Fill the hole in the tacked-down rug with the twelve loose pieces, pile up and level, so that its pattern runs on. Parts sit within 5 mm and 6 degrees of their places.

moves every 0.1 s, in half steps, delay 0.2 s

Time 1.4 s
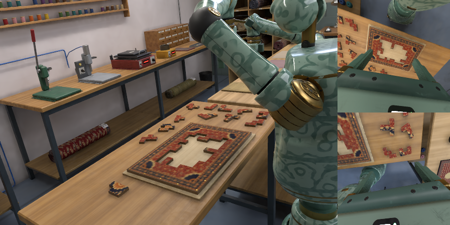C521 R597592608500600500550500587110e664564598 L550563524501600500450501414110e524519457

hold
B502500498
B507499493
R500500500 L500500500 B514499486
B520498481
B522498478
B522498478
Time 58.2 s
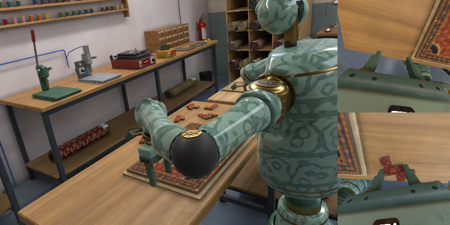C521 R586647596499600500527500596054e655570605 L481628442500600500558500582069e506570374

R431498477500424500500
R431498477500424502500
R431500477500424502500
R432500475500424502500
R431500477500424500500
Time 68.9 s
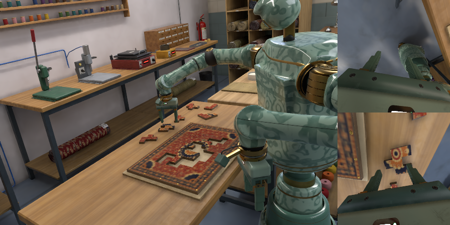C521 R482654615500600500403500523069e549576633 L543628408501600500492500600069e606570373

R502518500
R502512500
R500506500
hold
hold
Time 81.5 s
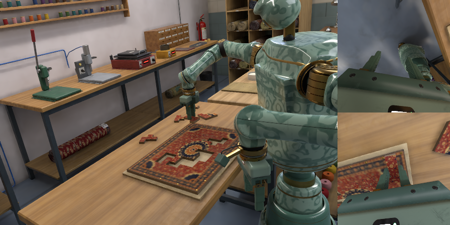C521 R511645597500600501556499583026e566568643 L543628408501600500492500600069e606570373

R445498396498438502500
R445498396498438500500
R445500396500438500500
R445500396500436502500
R447500396498436502500e434506409
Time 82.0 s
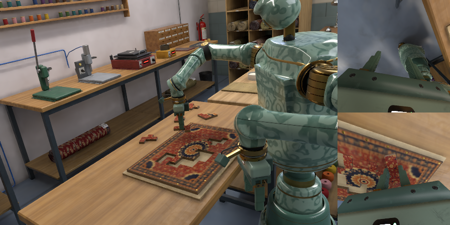C521 R498645570501600500503500600026e542567627 L543628408501600500492500600069e606570373

R447500396498438502500
R445500396498438502500
R445506398500438502500
R447518402500438502500
R456526417498444502500
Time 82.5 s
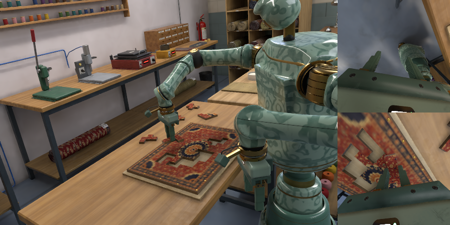C521 R484645543501600500449501586026e525569602 L543628408501600500492500600069e606570373

R468530440498454502500
R480524465500468504500
R491516485
R496508498500496502500
hold
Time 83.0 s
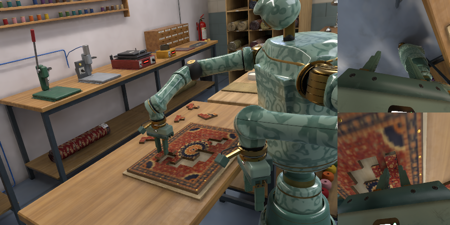C521 R476652526500600500419500558026e520578581 L543628408501600500492500600069e606570373

hold
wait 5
R502504500
R502508500
R502508500
R500506500
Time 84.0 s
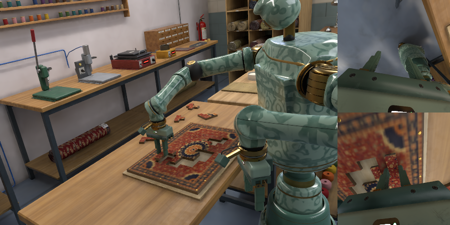C521 R476653526500600500419500558026e520579581 L543628408501600500492500600069e606570373

R500506500
R500508500
R502510500
R502510500
hold
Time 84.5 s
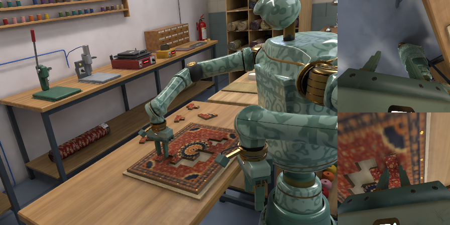C521 R476655526500600500419500558026e520581580 L543628408501600500492500600069e606570373

R500502502
hold
hold
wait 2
R500500500500500500515
hold
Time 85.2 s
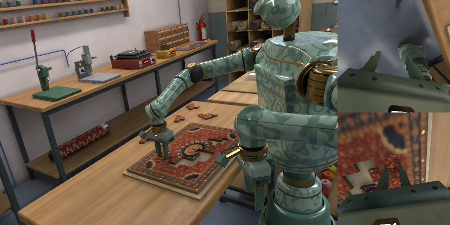C521 R476657526500600500419500558026e520581580 L543628408501600500492500600069e606570373

hold
R502500500
R502494500
R502482500
R497468510500504500500
R494456524500512500500
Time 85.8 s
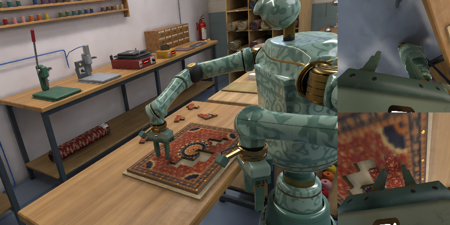C521 R476656526500600500419500558041e520581580 L543628408501600500492500600069e606570373

R491458545500524500500
R485468569500538500500
R482482587500548500500
R479492597500552500500
R479498599500554498500e517484551
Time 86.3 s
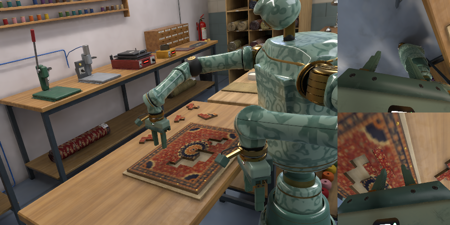C521 R473647537500600500433500574041e521575588 L543628408501600500492500600069e606570373

R479498599500554498500
R479498597500552500500
R479502599500552500500
R479510597502554500500
R479520595502554500500
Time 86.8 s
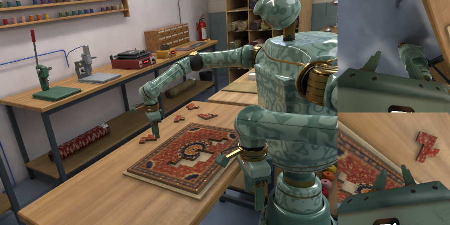C521 R467646562500600499474501597041e525573601 L543628408501600500492500600069e606570373

R485528579500548500500
R488530557500540502500
R494526534502526502500
R497516516502512500500
R500508502
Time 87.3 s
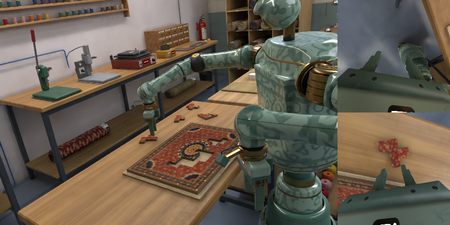C521 R463653583500600500517500599041e528576607 L543628408501600500492500600069e606570373

R500504500
hold
hold
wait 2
R500508500500500502500
R500518500
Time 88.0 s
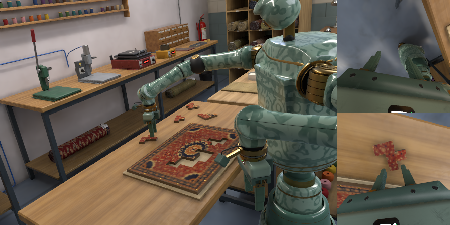C521 R462655584500600500519500598041e528577607 L543628408501600500492500600069e606570373

R502524502
R500522500
R500518500
R500512500
R502506500
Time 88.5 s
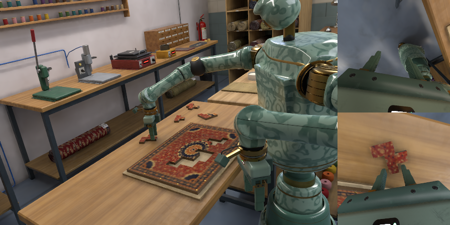C521 R462659584500600500520500598041e527580606 L543628408501600500492500600069e606570373

hold
hold
hold
R500500500500500500460
hold
hold
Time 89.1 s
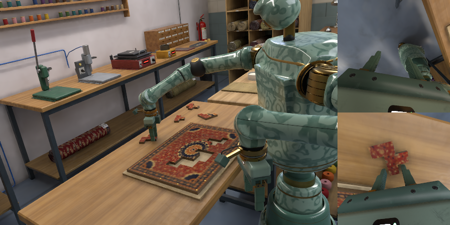C521 R462661584499600500519500598041e527581605 L543628408501600500492500600069e606570373

hold
R500496500
R502482500
R504464500500498500500
R512444497500490500500e508462523
R523434490498478500500e514454531
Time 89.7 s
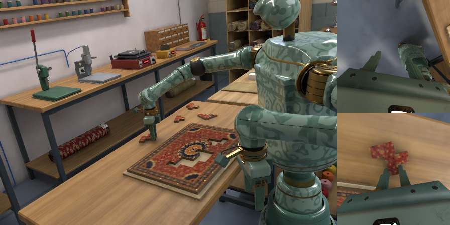C521 R462659584499600500519500598026e527580606 L543628408501600500492500600069e606570373

R541440483498456500500
R556458478500438498500
R566476474500428498500
R568490471500424498500
R570498471500422498500
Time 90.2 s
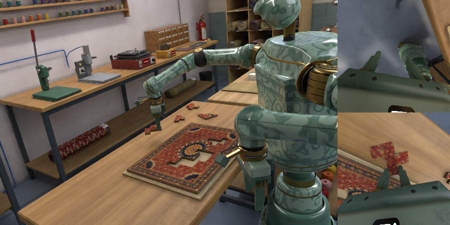C521 R472645580499600500484500599026e532571615 L543628408501600500492500600069e606570373

R570500471500422498500
R570500471498424498500
R570500471500424498500
R572500471500422498500
R572500471500422498500
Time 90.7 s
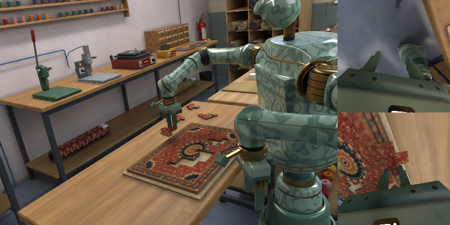C521 R490645572500600499425500566026e538572623 L543628408501600500492500600069e606570373

R570500471500424500500e513500515
R570500471500424500500
R568498471500424498500
R568500473500424498500
R568502473500424498500
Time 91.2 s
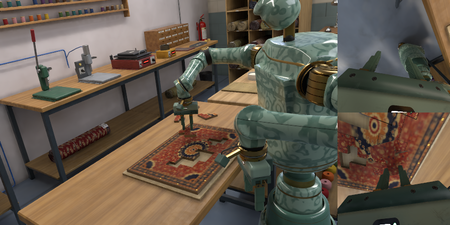C521 R508645565499600500400499503026e542573627 L543628408501600500492500600069e606570373

R570504473500424498500
R568512471498426498500
R562522472498428500500
R548528479500438500500
R533528488500452500500
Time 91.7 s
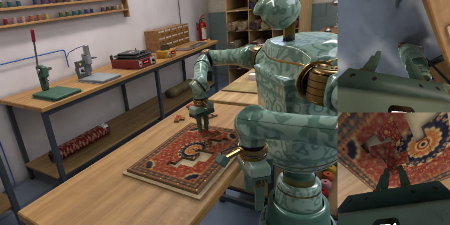C521 R525647558500600500421500439026e542576627 L543628408501600500492500600069e606570373

R517520493500472500500
R508512499
R502506500
hold
hold
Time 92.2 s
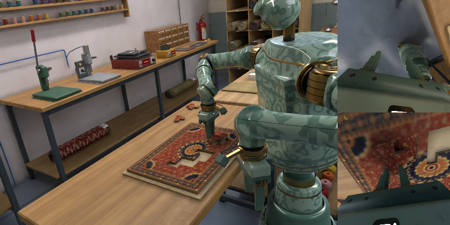C521 R531652556500600500443500418026e541580625 L543628408501600500492500600069e606570373

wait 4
R500504500500498500500
R500510502
R502510502
R502508500
R502506500
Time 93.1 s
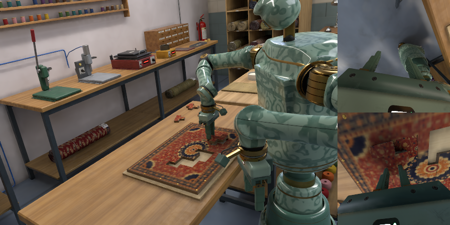C521 R531654556500600501443501418026e541581625 L543628408501600500492500600069e606570373

R500508500
R500510500
R500510500
R500506500
hold
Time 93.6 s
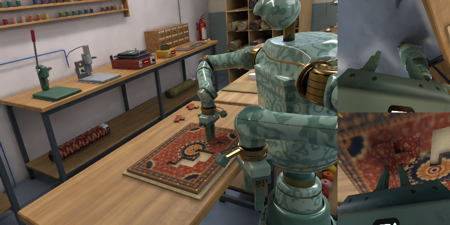C521 R531656556500600500443501418026e541583625 L543628408501600500492500600069e606570373

hold
hold
R502500500498500500540
R502500502498500500540
R500500502500500500540
R500500500500500500510
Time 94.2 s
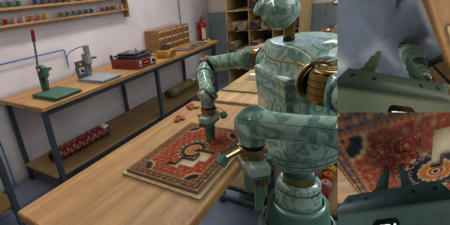C521 R531657556500600500443500418043e542583625 L543628408501600500492500600069e606570373

hold
hold
R500492500
R502482500
R501468510500506500500
R500458526500514500500
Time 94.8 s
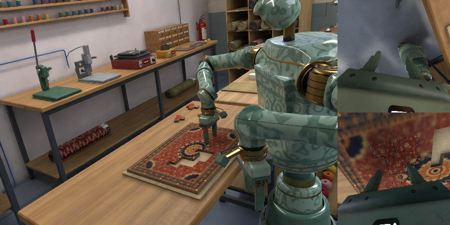C521 R531656556500600500443500418069e542583625 L543628408501600500492500600069e606570373

R501458548500530500500
R501468574502550500500
R504480594502564500500
R505492603500570500500
R507498605500572498500
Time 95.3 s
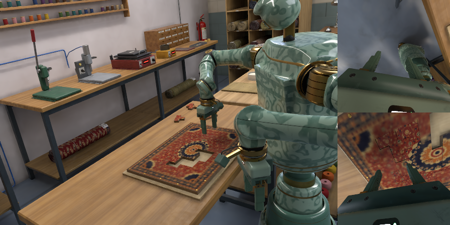C521 R531647565500600500427500432069e550577634 L543628408501600500492500600069e606570373

R507500607500572498500
R509500607502570500500
R511500605502570500500
R513500605502570500500
R513500605502570500500
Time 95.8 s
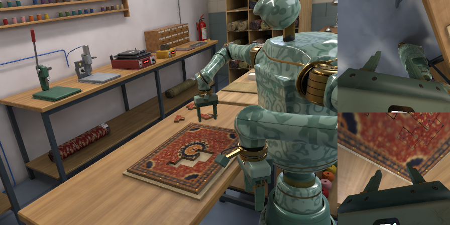C521 R532646593500600499401500489069e577573647 L543628408501600500492500600069e606570373

R515500605502570498500
R517502605500570498500e568496501
R517510601500570500500e562500500
R519520598502570500500e548500497
R516526583502564500500e530496498
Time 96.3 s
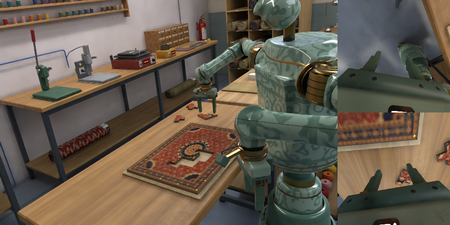C521 R536647620500600499414501551069e599570650 L543628408501600500492500600069e606570373

R514532561502552500500e514500499
R508526537502536500500
R503518516
R502508504500504500500
hold
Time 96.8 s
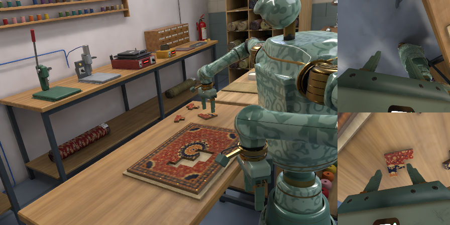C521 R539653639500600500450500587069e606571649 L543628408501600500492500600069e606569373

hold
hold
R500500500
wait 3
R500510502
R498522502
R498526502500500502500
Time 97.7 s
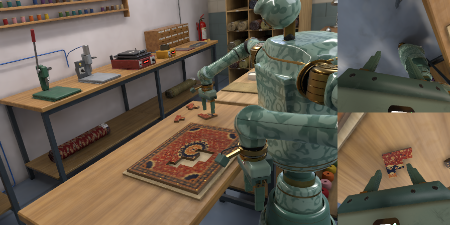C521 R539654640500600500452500588069e605571649 L543628408501600500492500600069e606569373

R498524502
R502518500
R502512500
R500506500
R500502500
